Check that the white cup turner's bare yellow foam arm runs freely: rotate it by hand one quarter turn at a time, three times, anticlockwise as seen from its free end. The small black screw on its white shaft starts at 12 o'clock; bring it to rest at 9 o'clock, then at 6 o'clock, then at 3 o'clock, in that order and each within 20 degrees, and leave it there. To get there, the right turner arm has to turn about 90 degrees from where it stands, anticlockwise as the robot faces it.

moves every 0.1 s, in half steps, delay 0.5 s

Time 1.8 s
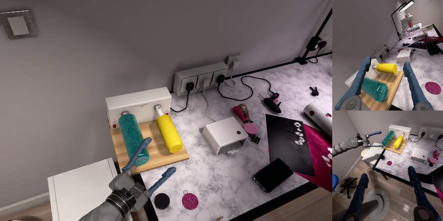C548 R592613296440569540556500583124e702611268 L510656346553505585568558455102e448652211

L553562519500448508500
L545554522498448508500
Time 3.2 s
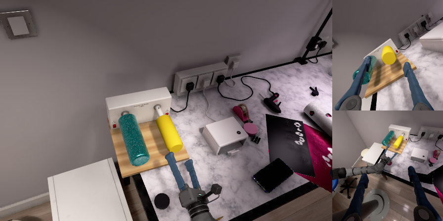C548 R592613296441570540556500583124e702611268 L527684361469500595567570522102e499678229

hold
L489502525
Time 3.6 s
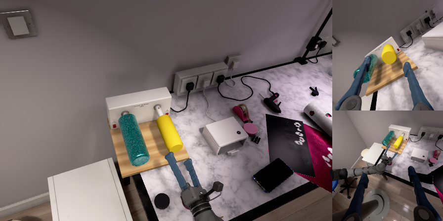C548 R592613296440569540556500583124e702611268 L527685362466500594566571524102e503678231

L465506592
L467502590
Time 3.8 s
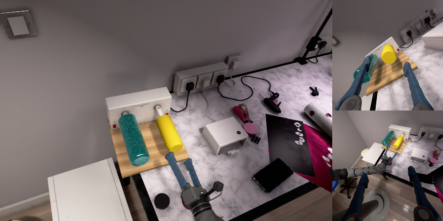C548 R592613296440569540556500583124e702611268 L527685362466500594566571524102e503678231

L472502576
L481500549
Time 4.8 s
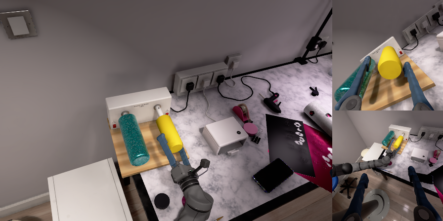C548 R592613296440569540556500583124e702611268 L519685381466500594566571524102e505669246

L500500500500500500460
L500500500500500500472
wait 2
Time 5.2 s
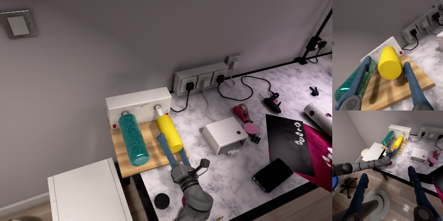C548 R592613296440569540556500583124e702611268 L519685381466500594566571524102e505669246

hold
L496494500
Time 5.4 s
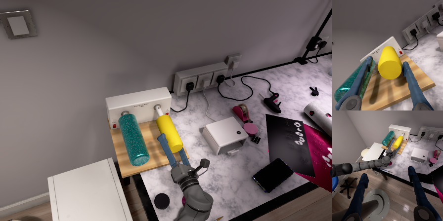C548 R592613296440569540556500583124e702611267 L519686381466500594566571524068e505670246

hold
hold
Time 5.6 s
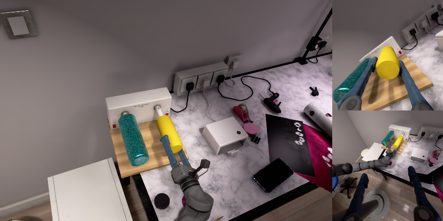C548 R592613296440569540556500583124e702611267 L520686381466500594567571524062e505670246

L496494500509498476500
L496494500519498451500
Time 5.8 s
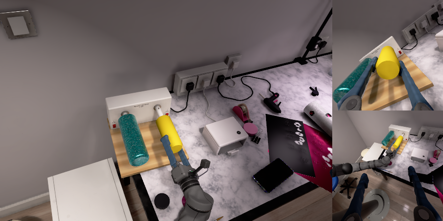C548 R592613296440570540556500583124e702611267 L520686381466500594566571524061e505670246

L496494500530498418500
L496494500539498396500
L496492500544498380500
L494492502547496371500
L494492502549496369500
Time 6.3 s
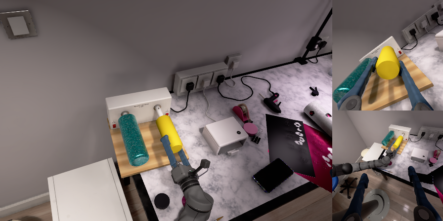C548 R592613296440570540556500583124e702611268 L520686381466500594568570524061e506670246

L492492502547494371500
L490492501542494386500
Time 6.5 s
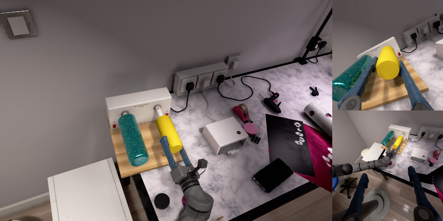C548 R592613296440570540556500583124e702611268 L520686381466501594579554528061e507670246

L490492503533494404500
L490492503523494437500
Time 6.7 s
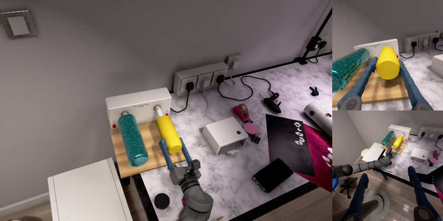C548 R592613296440569540556500583124e702611268 L520687381467501594593515532061e509672244

hold
L492496502503494486500
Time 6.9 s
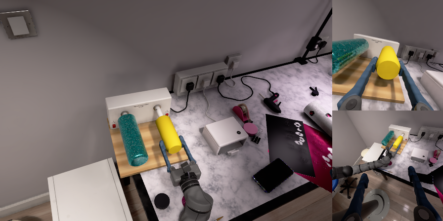C548 R592613296440569540556500583124e702611268 L520687381468501595592478531061e511673243

L490496503500494494500
hold
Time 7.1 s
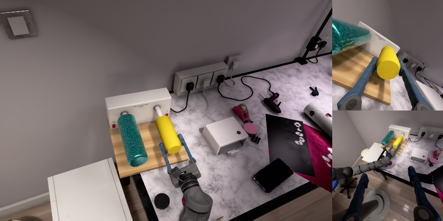C548 R592613296440569540556500583124e702611268 L521686381468500595580447527061e512673242

hold
L490496503498494498527
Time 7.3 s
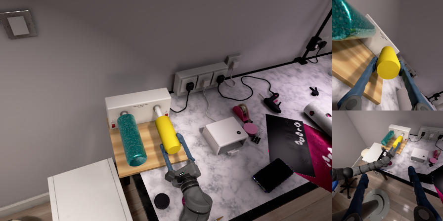C548 R592613296440569540556500583124e702611268 L520686381468499595571434524061e513674242

hold
hold
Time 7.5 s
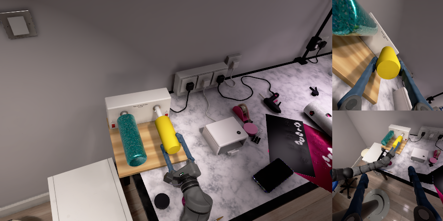C548 R592613296440569540556500583124e702611268 L520686381468499595568430522061e514674242

hold
L500500500
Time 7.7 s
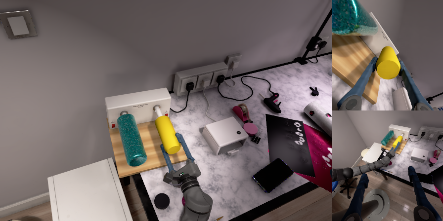C548 R592613296440569540556500583124e702611268 L520686381468499595567429522061e514674242

hold
L500500498491498522500
L500502500477500561500
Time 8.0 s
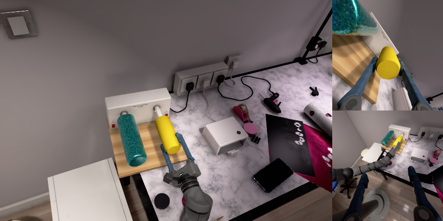C548 R592613296440569540556500583124e702611268 L519686381467499594567429523075e514673242

L500500500465500600500
L500500500456500622500
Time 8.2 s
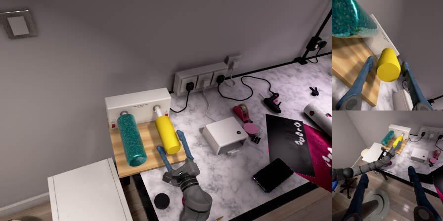C548 R592613296440570540556500583124e702611268 L519686382466500594566429524088e514673242

L500500500453500631500
L500500500451500633500
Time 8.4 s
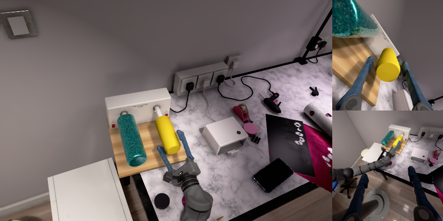C548 R592613296440569540556500583124e702611268 L519686381465500594567430525088e514673242

L498500500451500635500
L500500500451502635500
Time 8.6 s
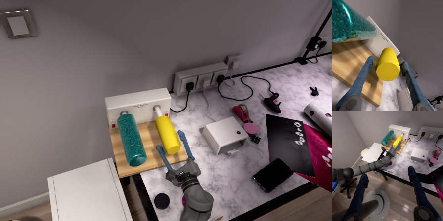C548 R592613296440569540556500583124e702611267 L519686381465500594581450530088e513673243

L500500500460502612500
L500500500474500573500
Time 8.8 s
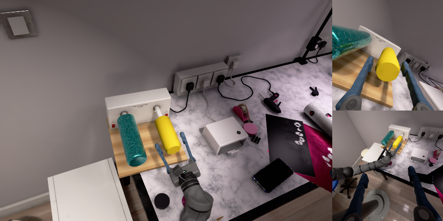C548 R592613296440569540556500583124e702611267 L519686381465500594593485534088e512672243

hold
hold
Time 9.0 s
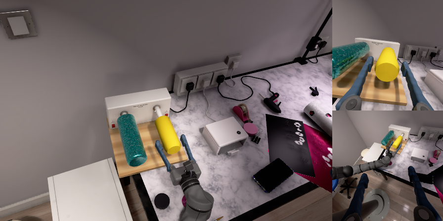C548 R592613296440569540556500583124e702611267 L519686381465500594593514535088e511672244

hold
hold
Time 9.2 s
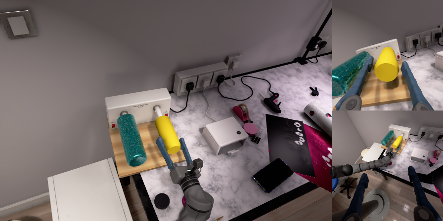C548 R592613296440569540556500583124e702611268 L519685381465500594577558528088e507670246

L500500500500500500465
hold
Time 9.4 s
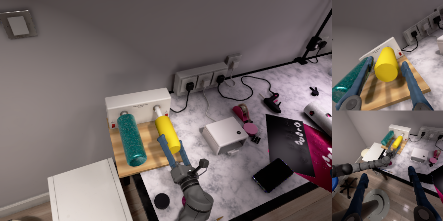C548 R592613296440569540556500583124e702611268 L519686381465500594567569525088e506670246

hold
hold
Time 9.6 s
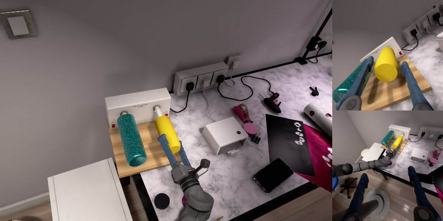C548 R592613296440569540556500583124e702611268 L519686381465500594566570525088e506670246

hold
hold
hold
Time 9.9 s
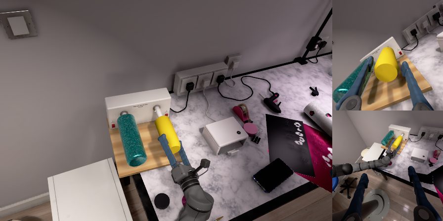C548 R592613296440569540556500583124e702611268 L519686381465500594566570525086e506670246

hold
L502504502507502476500
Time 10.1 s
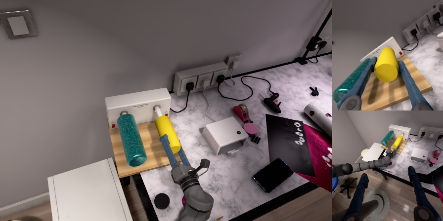C548 R592613296440569540556500583124e702611268 L519685381465499594566571525061e506670246

L502504502517502449500
L502502502528502416500
L502502502537500394500
L502502502544500380500
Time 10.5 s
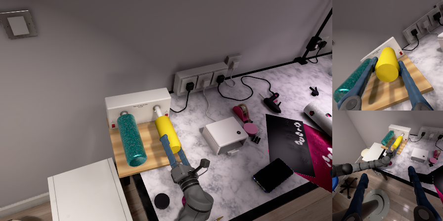C548 R592613296440569540556500583124e702611268 L519685381465499594566571525061e506670246

L502502502545500371500
L502502502547500369500
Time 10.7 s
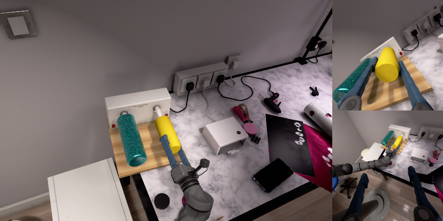C548 R592613296440569540556500583124e702611268 L519685381465500594573563527061e507670246

L502502500545500371500
L502502500542500386500
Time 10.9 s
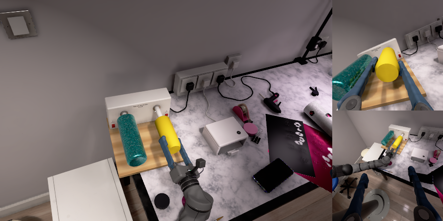C548 R592613296440569540556500583124e702611267 L519685381465500594583547531061e507671245

L502502500533500406500
L500502500523500437500
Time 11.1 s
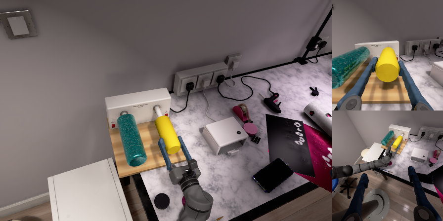C548 R592613296440569540556500583124e702611267 L519685381466500594594505534061e510672244

hold
hold
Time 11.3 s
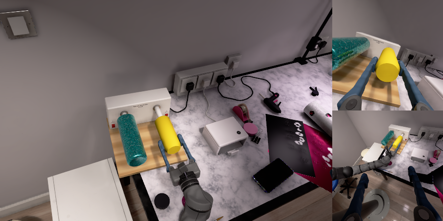C548 R592613296440569540556500583124e702611267 L519685381466500594589468532061e512673243

hold
hold
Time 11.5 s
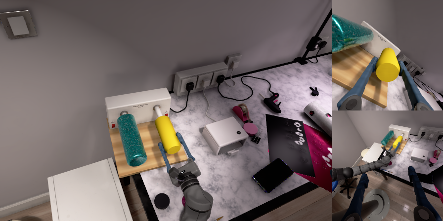C548 R592613296440569540556500583124e702611267 L519685381466500594579446529061e513673242

hold
L500502500500500500527
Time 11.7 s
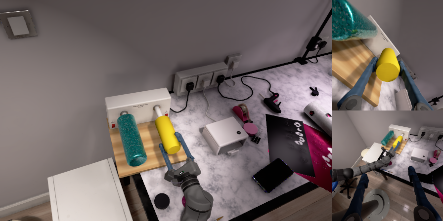C548 R592613296440569540556500583124e702611268 L519685381465500594567430525061e515674242

hold
hold
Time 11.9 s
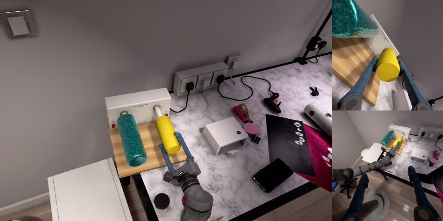C548 R592613296440569540556500583124e702611268 L519685381465500594566429524061e515674242

hold
hold
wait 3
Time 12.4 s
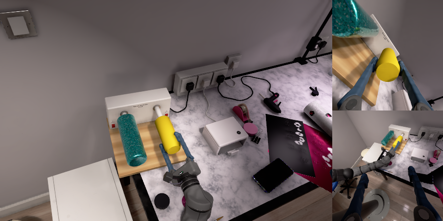C548 R592613296440569540556500583124e702611268 L519685381465500594566429524061e515674242

L500500500493500522500
L500500500477500561500e482494509
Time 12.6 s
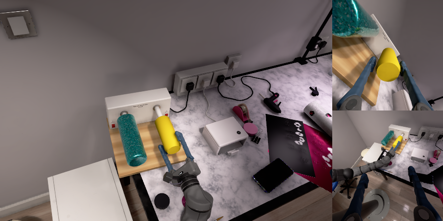C548 R592613296440569540556500583124e702611268 L519686381465500594566429524088e515674242

L500500500463500600500
L500500500456500622500
L500500500453500633500
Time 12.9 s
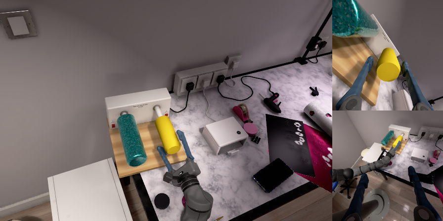C548 R592613296440569540556500583124e702611268 L519686381465500594566429524088e515674242

L500500500451500635500
L498500500451500635500
